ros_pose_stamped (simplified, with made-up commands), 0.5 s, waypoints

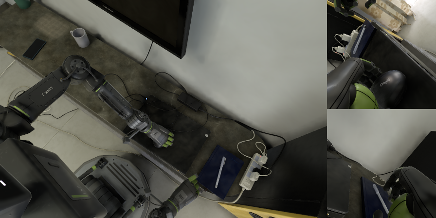R 372 -289 90, 56 -6 -83, 82 -10 56, 24, tips 17 20 106, 16 74 108, 6 43 75, -10 40 66, -22 39 60. L 440 -59 44, 34 1 -94, -1 100 1, 58, tips 15 -12 125, 21 -86 126, 4 -85 125, -12 -80 122, -28 -81 109. Camera 257 -230 1029, 28 25 -93, 67 -74 0
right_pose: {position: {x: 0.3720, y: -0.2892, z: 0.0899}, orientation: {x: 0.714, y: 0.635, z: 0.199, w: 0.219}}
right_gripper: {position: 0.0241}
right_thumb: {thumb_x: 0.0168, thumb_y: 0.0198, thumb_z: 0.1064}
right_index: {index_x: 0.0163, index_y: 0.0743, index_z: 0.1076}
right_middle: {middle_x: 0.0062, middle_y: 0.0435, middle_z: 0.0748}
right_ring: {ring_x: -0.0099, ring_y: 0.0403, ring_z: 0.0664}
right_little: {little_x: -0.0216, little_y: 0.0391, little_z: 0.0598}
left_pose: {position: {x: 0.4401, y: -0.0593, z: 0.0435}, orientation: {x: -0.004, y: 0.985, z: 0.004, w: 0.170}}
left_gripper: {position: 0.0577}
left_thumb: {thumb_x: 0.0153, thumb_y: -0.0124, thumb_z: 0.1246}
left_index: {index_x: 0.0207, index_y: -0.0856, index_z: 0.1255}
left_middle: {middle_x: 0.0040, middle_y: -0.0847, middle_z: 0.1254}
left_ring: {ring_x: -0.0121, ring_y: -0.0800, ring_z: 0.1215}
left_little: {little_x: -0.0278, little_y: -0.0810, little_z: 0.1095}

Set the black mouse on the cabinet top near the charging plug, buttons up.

right_gripper: {position: 0.0248}
right_thumb: {thumb_x: 0.0160, thumb_y: 0.0196, thumb_z: 0.1060}
right_index: {index_x: 0.0162, index_y: 0.0744, index_z: 0.1077}
right_middle: {middle_x: 0.0062, middle_y: 0.0427, middle_z: 0.0742}
right_ring: {ring_x: -0.0107, ring_y: 0.0404, ring_z: 0.0660}
right_little: {little_x: -0.0212, little_y: 0.0391, little_z: 0.0594}
left_pose: {position: {x: 0.4403, y: -0.0542, z: 0.0702}, orientation: {x: -0.004, y: 0.985, z: 0.004, w: 0.170}}
left_gripper: {position: 0.0427}
left_thumb: {thumb_x: 0.0161, thumb_y: -0.0292, thumb_z: 0.1224}
left_index: {index_x: 0.0201, index_y: -0.0759, index_z: 0.1247}
left_middle: {middle_x: 0.0041, middle_y: -0.0769, middle_z: 0.1244}
left_ring: {ring_x: -0.0121, ring_y: -0.0792, ring_z: 0.1215}
left_little: {little_x: -0.0278, little_y: -0.0809, little_z: 0.1095}
